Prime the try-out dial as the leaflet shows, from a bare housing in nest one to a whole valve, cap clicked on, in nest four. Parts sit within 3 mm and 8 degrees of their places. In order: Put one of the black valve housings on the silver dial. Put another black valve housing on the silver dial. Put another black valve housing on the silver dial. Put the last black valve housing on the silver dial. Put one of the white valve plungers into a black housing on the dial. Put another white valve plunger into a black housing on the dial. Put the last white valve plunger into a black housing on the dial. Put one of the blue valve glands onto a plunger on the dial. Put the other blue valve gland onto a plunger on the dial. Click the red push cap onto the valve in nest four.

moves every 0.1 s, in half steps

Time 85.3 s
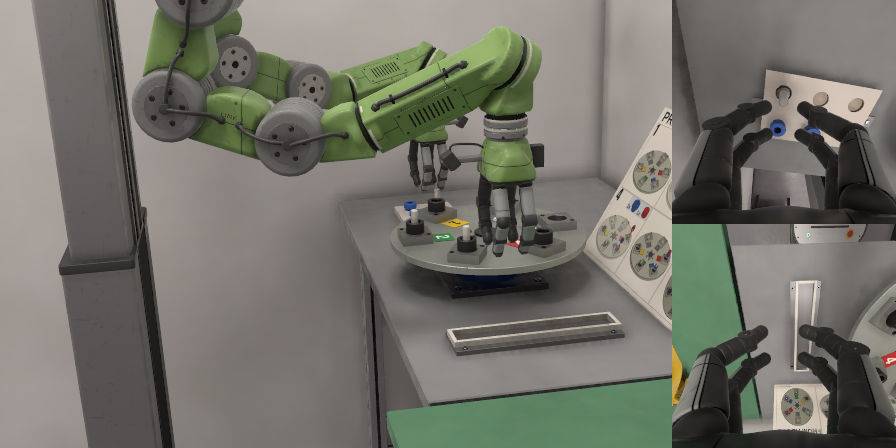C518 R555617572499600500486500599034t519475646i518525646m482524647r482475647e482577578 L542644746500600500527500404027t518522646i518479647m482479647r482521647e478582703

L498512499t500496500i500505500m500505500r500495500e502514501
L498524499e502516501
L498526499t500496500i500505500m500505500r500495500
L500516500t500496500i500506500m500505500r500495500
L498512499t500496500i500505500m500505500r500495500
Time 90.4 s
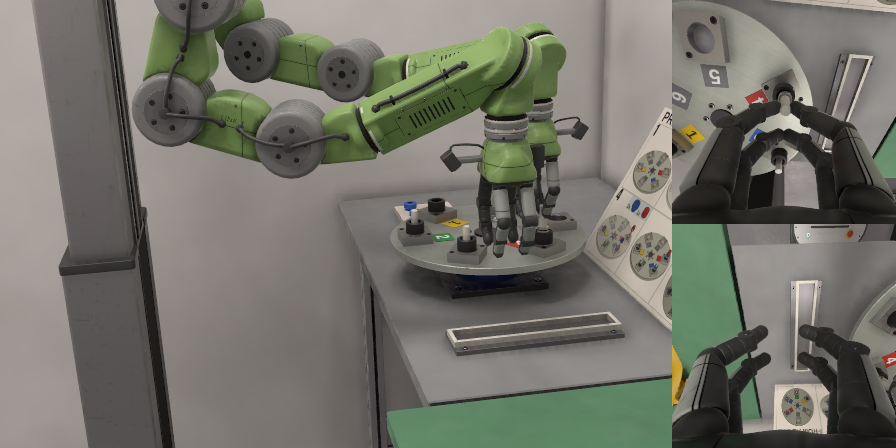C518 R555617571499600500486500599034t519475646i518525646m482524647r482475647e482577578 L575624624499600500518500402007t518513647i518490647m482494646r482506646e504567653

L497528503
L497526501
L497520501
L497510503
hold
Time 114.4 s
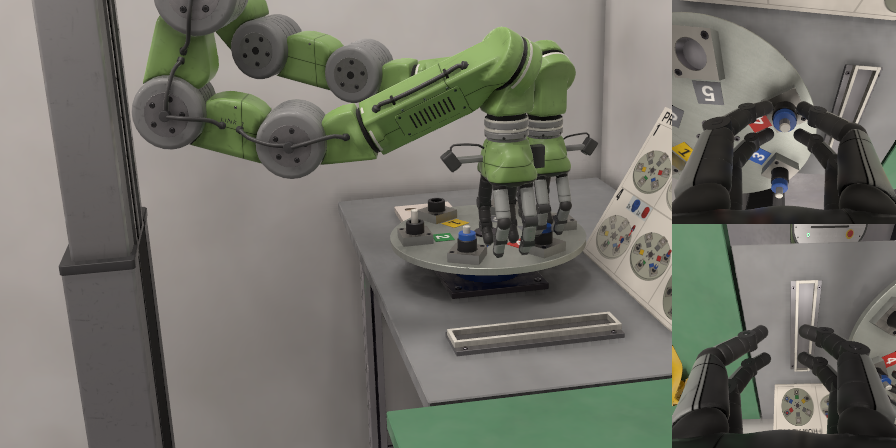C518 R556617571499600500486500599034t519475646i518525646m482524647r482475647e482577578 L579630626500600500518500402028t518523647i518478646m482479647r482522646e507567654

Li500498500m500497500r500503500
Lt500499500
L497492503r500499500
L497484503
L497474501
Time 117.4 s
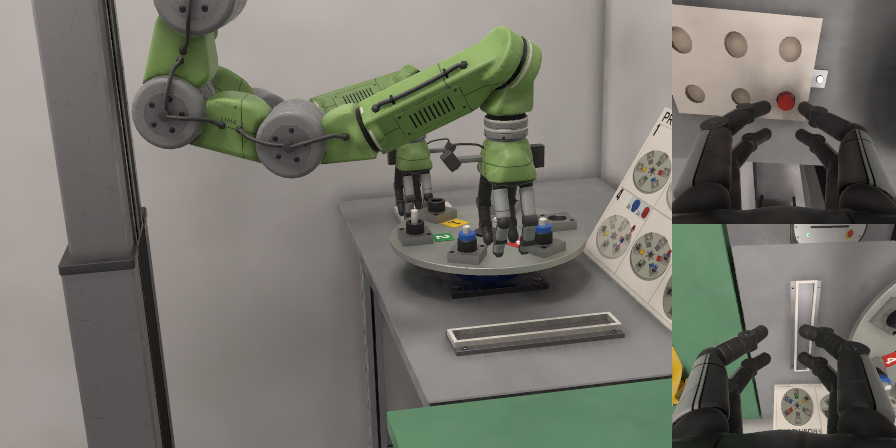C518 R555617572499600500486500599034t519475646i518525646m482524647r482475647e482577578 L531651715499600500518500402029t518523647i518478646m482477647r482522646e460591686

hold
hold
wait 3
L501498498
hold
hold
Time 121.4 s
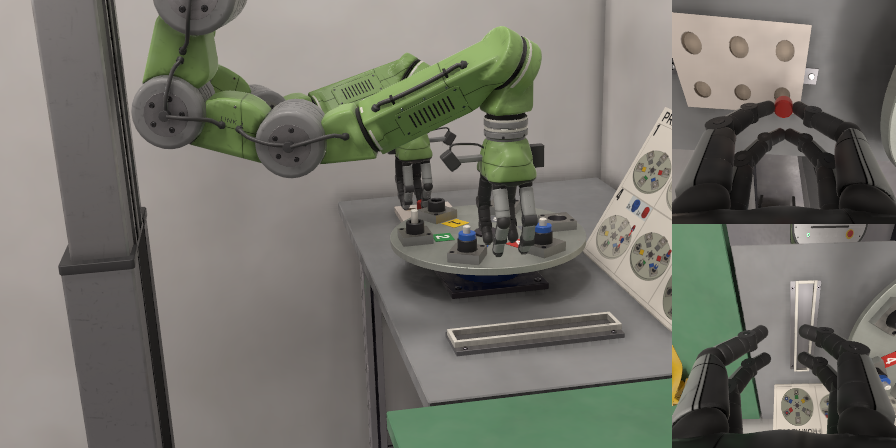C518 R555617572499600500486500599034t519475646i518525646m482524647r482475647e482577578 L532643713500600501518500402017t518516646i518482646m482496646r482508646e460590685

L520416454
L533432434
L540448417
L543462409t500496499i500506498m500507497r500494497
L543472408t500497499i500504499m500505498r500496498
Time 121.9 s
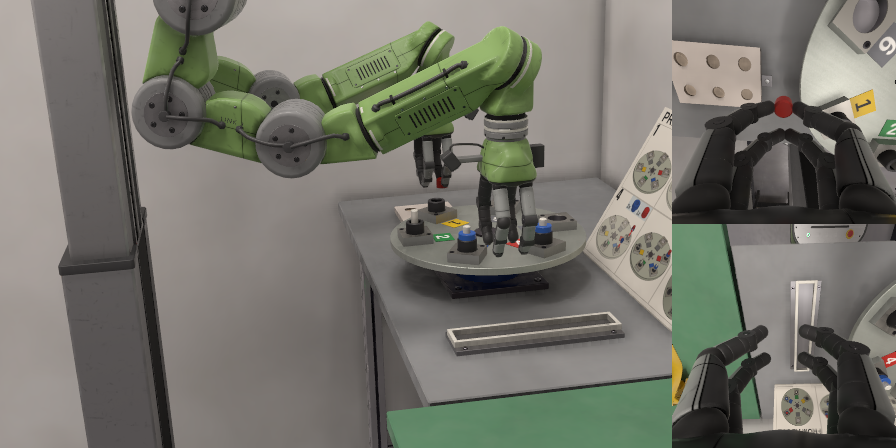C518 R555617572499600500486500599034t519475646i518525646m482524647r482475647e482577578 L542628693500600501518501402018t518516646i518482646m482496646r482508646e466583682

L544478406i500505499
L544482406t500496499m500506498r500494498
L543486403i500507498m500507497
L545488404t500495498m500508496r500493497
L544490406t500494498i500508497m500509496r500492497
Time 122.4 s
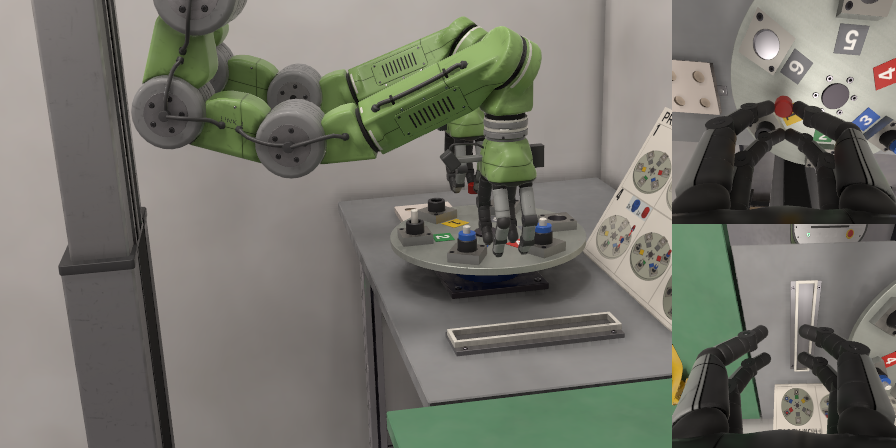C518 R555617572500600500486500599034t519475646i518525646m482524647r482475647e482577578 L553625670499600501518501402018t518516646i518482646m482496646r482508646e478580676

L544488406
L544488406
L544488406
L544488406
L543488408
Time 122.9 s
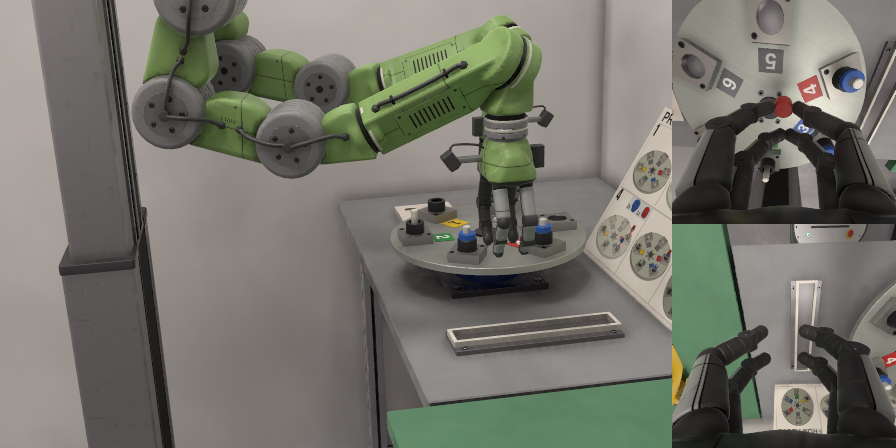C518 R555617571500600500486500599034t519475646i518525646m482524647r482475647e482577578 L566622642499600501518501402017t518516646i518482646m482496646r482508646e492574664

L541488415
L536492426
L528496440
L519500458
L512504477
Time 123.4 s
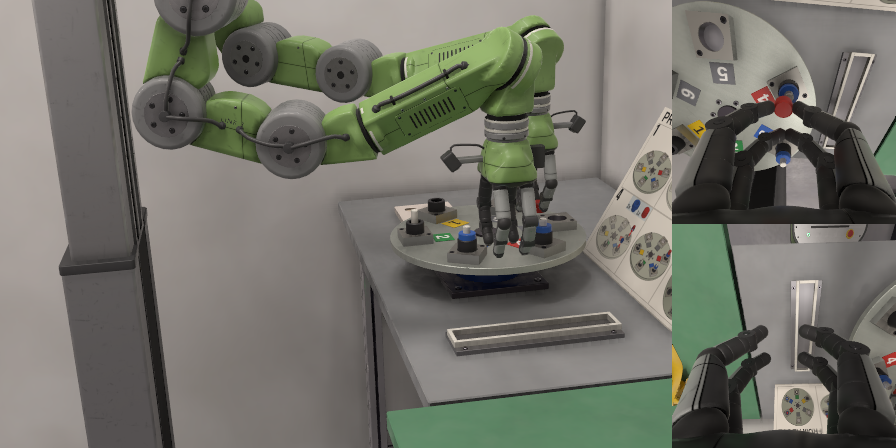C518 R556617571499600500486500599034t519475646i518525646m482524647r482475647e482577578 L574621625499600501518501402017t518516646i518482646m482496646r482508646e503567654

L506508491
L501504498t500497499i500505499m500506498r500494498
L499502502m500505498r500495498
hold
hold
hold
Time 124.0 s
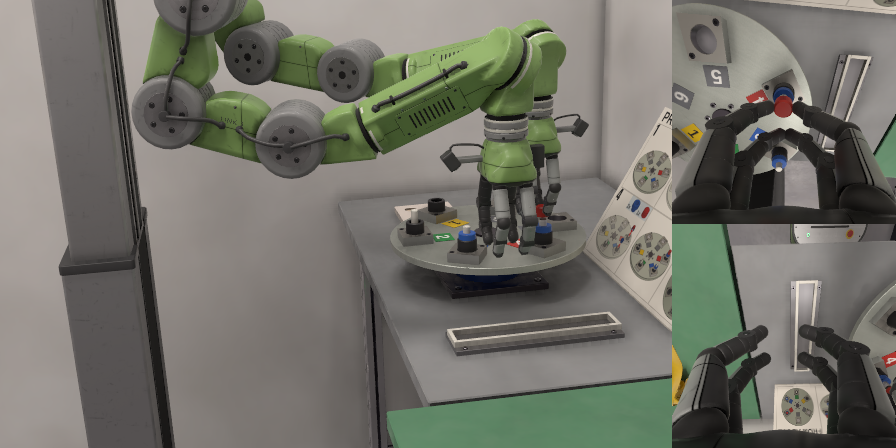C518 R555617571499600500486500599034t519475646i518525646m482524647r482475647e482577578 L575622624500600500518500402018t518516646i518482647m482496647r482508646e504567653

hold
hold
L496498505
hold
L496498505
hold
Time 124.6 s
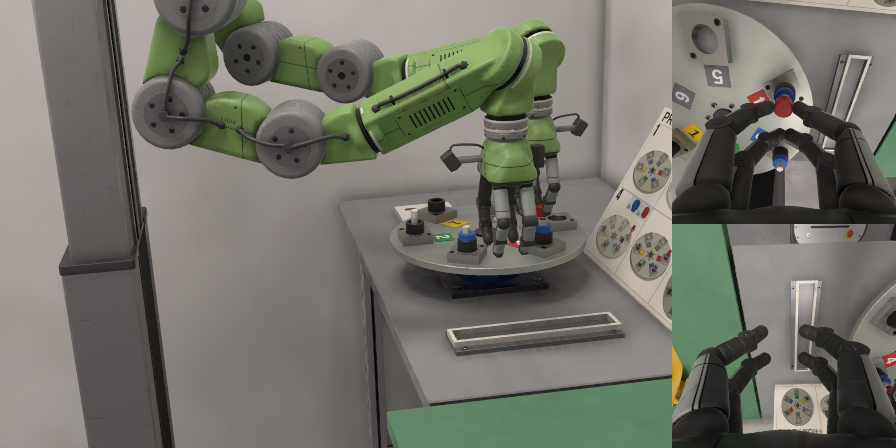C518 R555617571499600500486500599034t519475646i518525646m482524647r482475647e482577578 L575622625500600500518500402018t518516646i518482647m482496647r482508646e503567654

hold
hold
L497506501
L498514499
L498516499
L497512501
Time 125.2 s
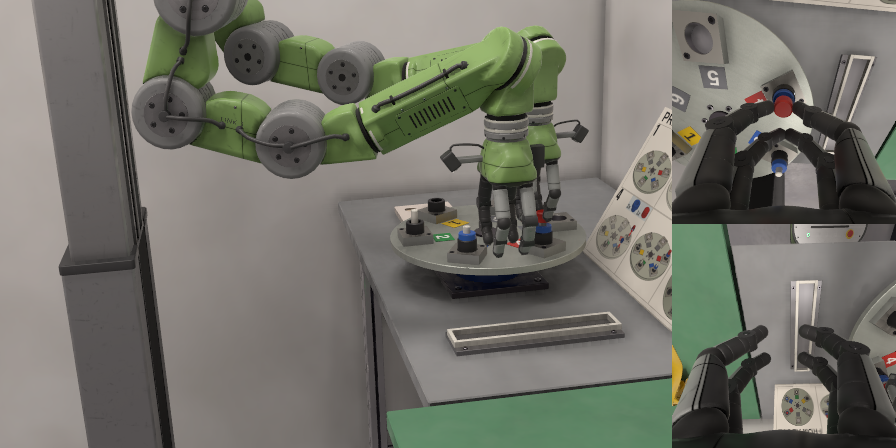C518 R555617571499600500486500599034t519475646i518525646m482524647r482475647e482577578 L575625624500600500518500402018t518516646i518482647m482496647r482508646e503568653

L497506503
hold
hold
L497504503t500496499i500507498m500507497r500493497
L497508503t500492497i500512495m500512494r500488494
L494514504t500490496i500516494m500516492r500485493
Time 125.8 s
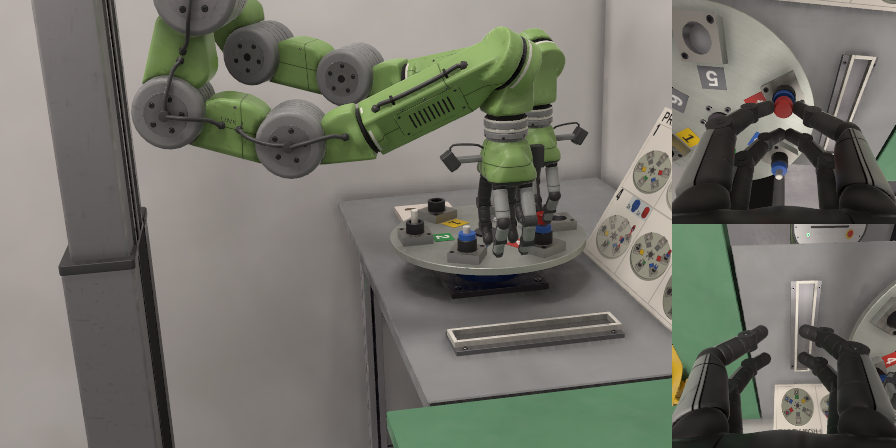C518 R555617571499600500486500599034t519475646i518525646m482524647r482475647e482577578 L575626624500600500518500402017t518516646i518482646m482496647r482508646e503569654

L492520503t500487495i500518493m500519490r500482491
L492524503t500485494i500521492m500521488r500479489
L492526503t500484493i500524490m500523486r500476487
Lt500482492i500526488m500526484r500474485
L493524506t500480491i500529487m500528482r500471483
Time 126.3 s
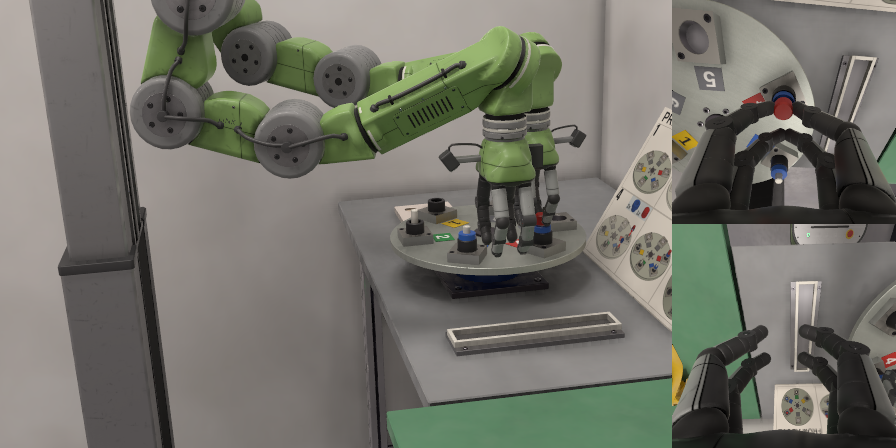C518 R555617571500600500486500599034t519475646i518525646m482524647r482475647e482577578 L575627624502600500518500402015t518514645i518483645m482497646r482507646e503570654

Lm500528481
L491522505
L491520505t500485494i500522491m500522487r500478488
L494508504t500495499i500508498m500508497r500492497
L497498503t500501500i500500501m500499500r500501500
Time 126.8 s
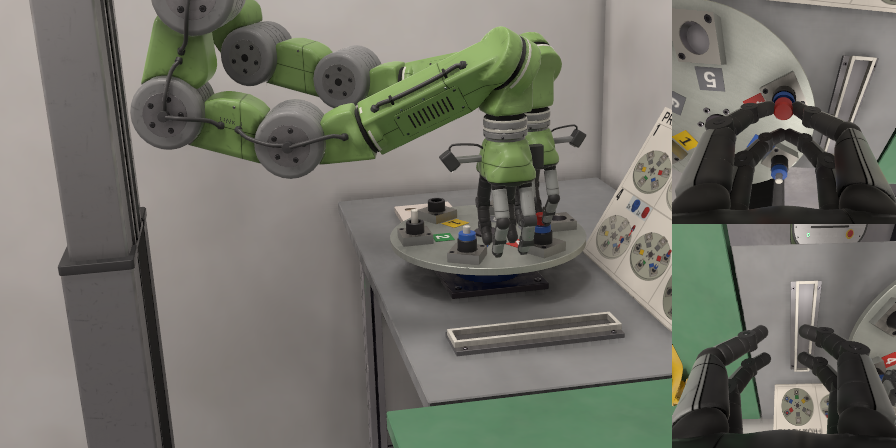C518 R555617571500600500486500599034t519475646i518525646m482524647r482475647e482577578 L575627625502600500518500402015t518515646i518483645m482497646r482507646e503570654

L497496501t500501500i500499500m500499500r500501500
Lt500501499i500499499m500498499r500501499
L495492502t500502499i500498499m500498499r500502499
L495482502t500506500i500494500m500493500r500507500
L497474503t500514501i500487501m500482501r500517501
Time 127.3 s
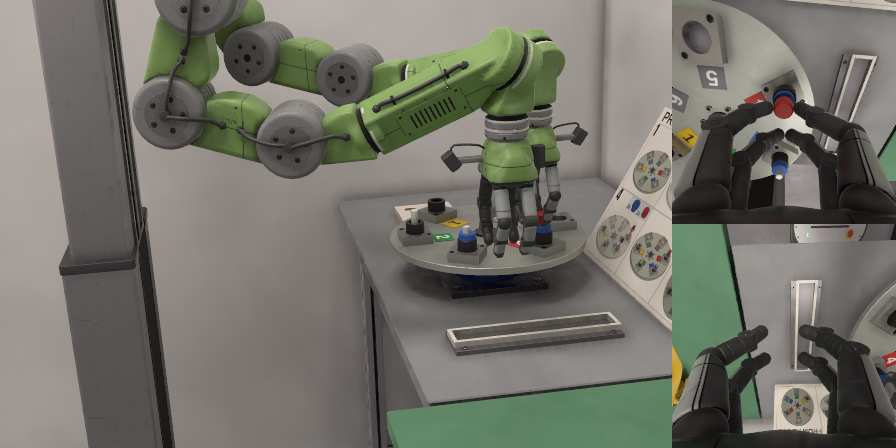C518 R556617571499600500486500599034t519475646i518525646m482524647r482475647e482577578 L575625625500600500518500402023t518519645i518480645m482493646r482511646e503569654

L497470507t500514501i500486501m500478501r500519501
L495468528t500508501i500491501m500482500
L492468553t500501501i500497501
L487476581i500501501
L484482599t500499500i500503500
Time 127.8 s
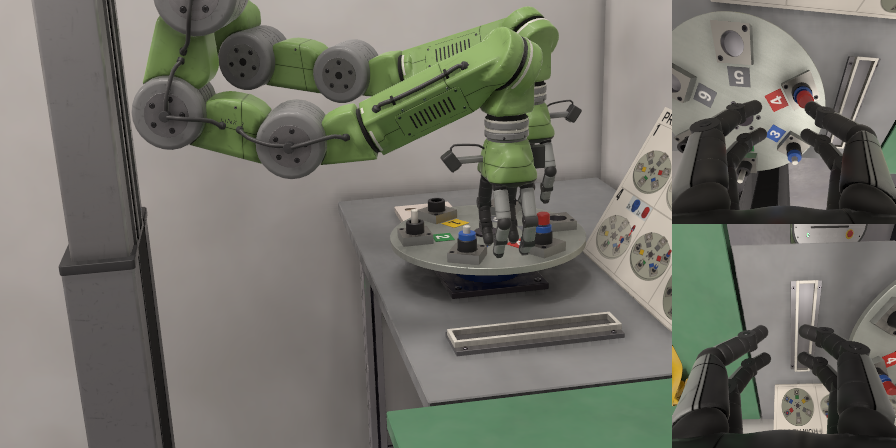C518 R556617571499600500486500599034t519475646i518525646m482524647r482475647e482577578 L574618632500600500518500402047t518530647i518467646m482471647r482529647e501568659

L482486609
L484488610
L484488610
L485488608
L485488608
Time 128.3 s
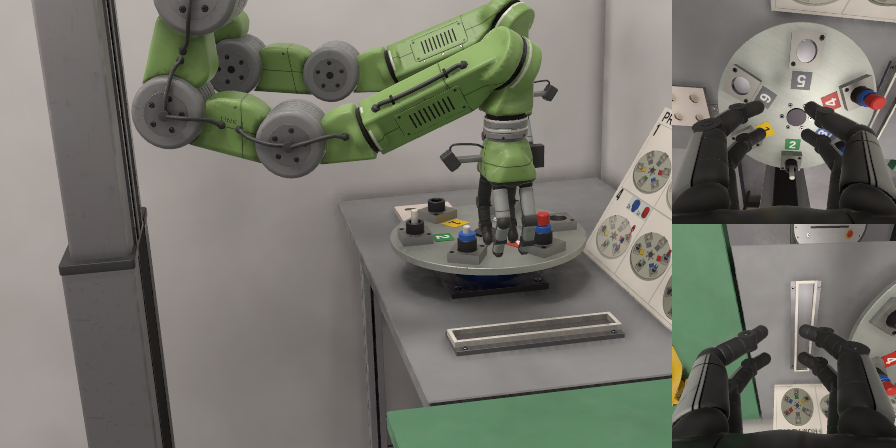C518 R555617572499600500486500599034t519475646i518525646m482524647r482475647e482577578 L570615660500600500518500402044t518530647i518470646m482470646r482530647e495570672

L485488608
L485486602
L486488594
L487490581
L488492562
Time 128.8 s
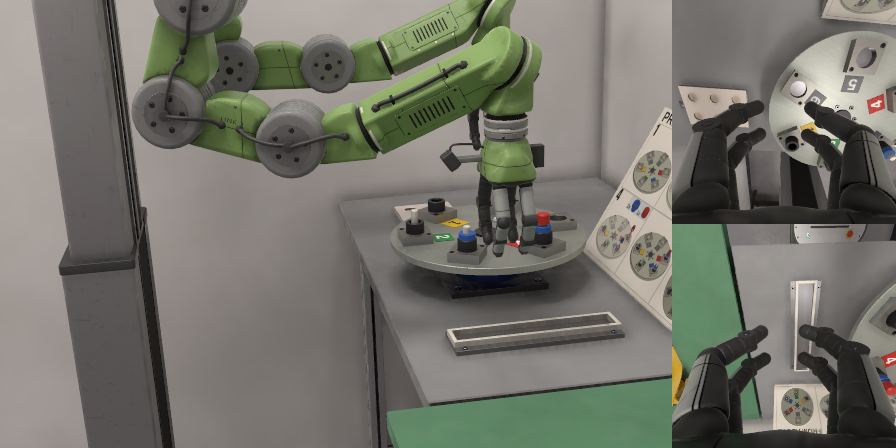C518 R555617572499600500486500599034t519475646i518525646m482524647r482475647e482577578 L567612686500600500518500402044t518530647i518470646m482470646r482530647e492568682

L492494542
L494496526
hold
L497500503
hold
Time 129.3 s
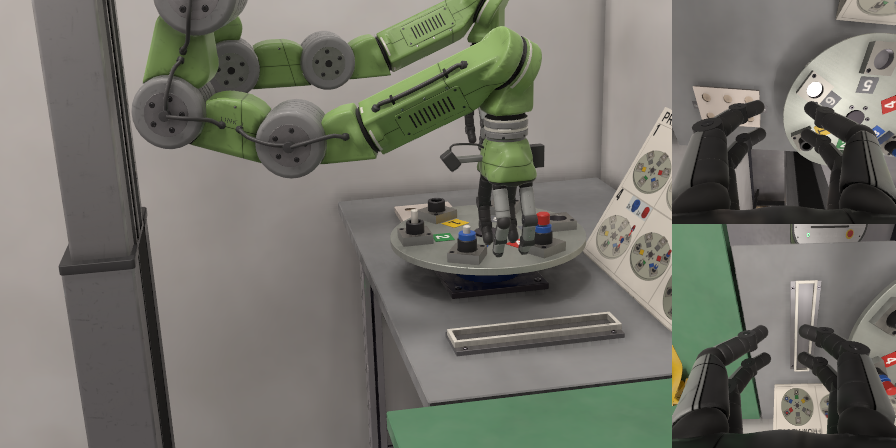C518 R555617572499600500486500599034t519475646i518525646m482524647r482475647e482577578 L566611695500600500518500402044t518530647i518470646m482470646r482530647e492567685

L498500499
hold
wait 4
L499498497
hold
hold
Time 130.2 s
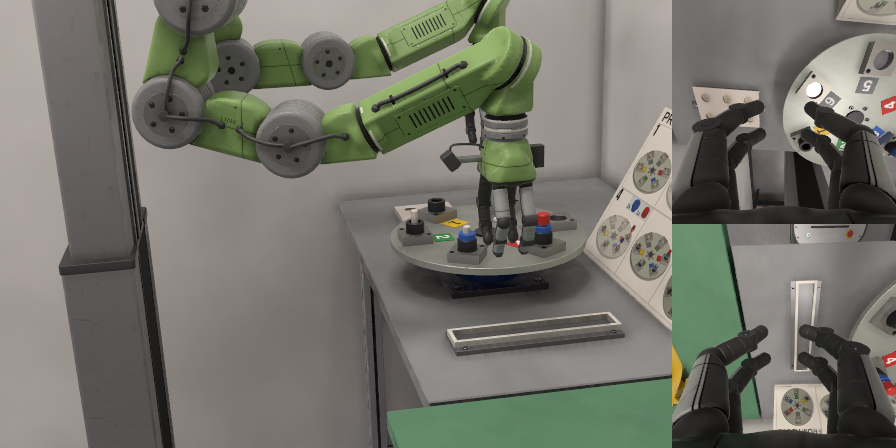C518 R555617572499600500486500599034t519475646i518525646m482524647r482475647e482577578 L566611694500600500518500402044t518530647i518470646m482470646r482530647e492567685

hold
hold
hold
hold
hold
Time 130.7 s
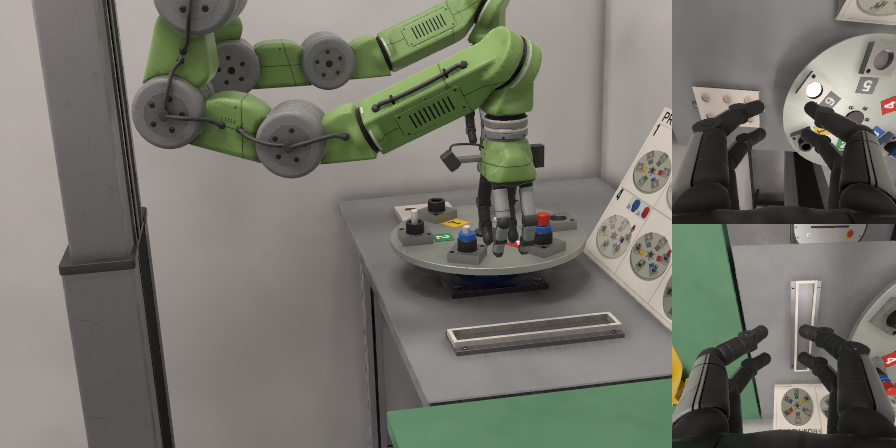C518 R555617572499600500486500599034t519475646i518525646m482524647r482475647e482577578 L566611694500600500518500402044t518530647i518470646m482470646r482530647e492567685

hold
hold
hold
hold
hold
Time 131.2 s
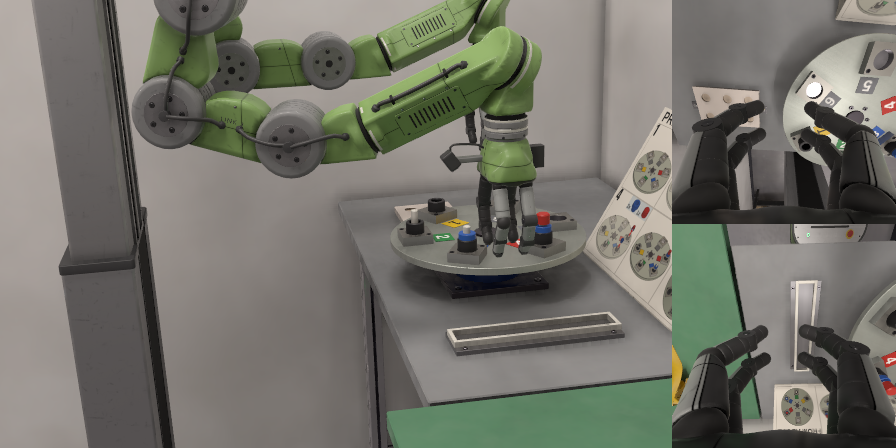C518 R555617572499600500486500599034t519475646i518525646m482524647r482475647e482577578 L566611694500600500518500402044t518530647i518470646m482470646r482530647e492567685

done
